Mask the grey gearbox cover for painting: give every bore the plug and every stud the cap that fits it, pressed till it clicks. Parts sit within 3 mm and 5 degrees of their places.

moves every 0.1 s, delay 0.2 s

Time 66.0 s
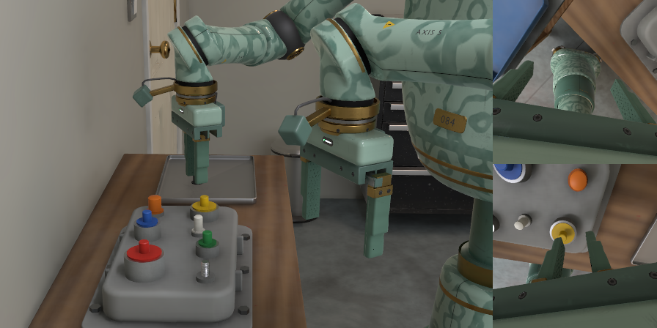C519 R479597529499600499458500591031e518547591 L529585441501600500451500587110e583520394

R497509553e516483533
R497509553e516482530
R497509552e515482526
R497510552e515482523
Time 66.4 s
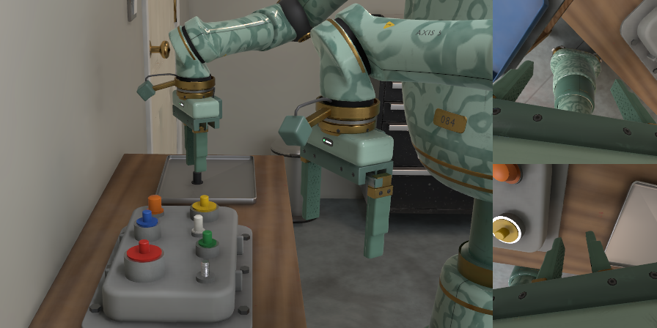C519 R478601552500600500458500591031e525541607 L529585441501600500451500587110e583520394

R497510553501500500500e514483520
R498510553e513485517
R498510552e512488514
R498509547
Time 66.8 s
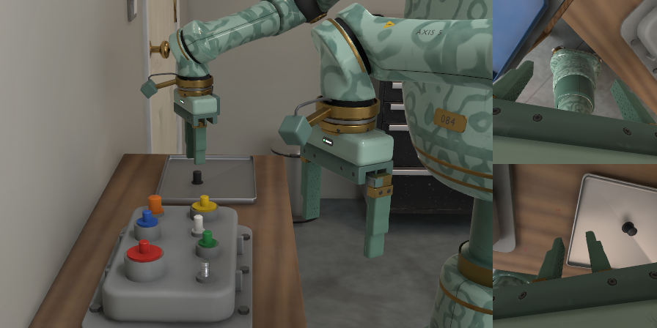C519 R476605574500600500458500591031e532533617 L529585441501600500451500587110e583520394

R498507542
R498505530
R499503519
R500501508
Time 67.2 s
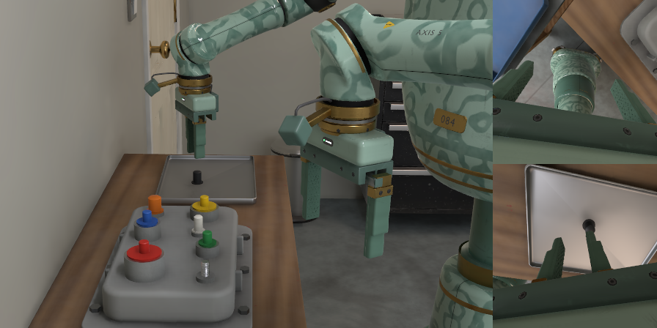C519 R474609595500600500458500591031e536529622 L529585441501600500450500587110e583520394

hold
R501500500
hold
R500501500
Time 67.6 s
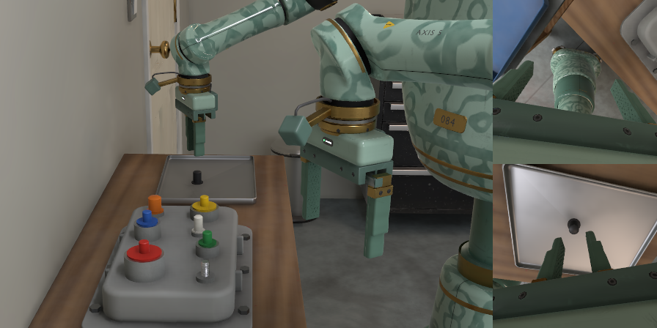C519 R474610600500600500458500591031e537528623 L529585441501600500450501587110e583520394

R500505499
R501510499
R501517499
R501523499
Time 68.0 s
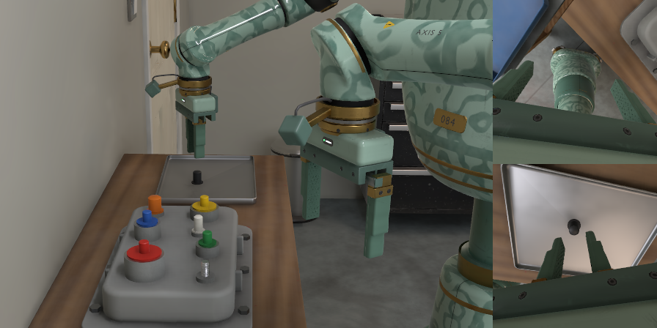C519 R474612600500600500458500591031e537529623 L529585441501600500451501587110e583520394

R501523499
R501519499500500500500
R501512500
R501507501
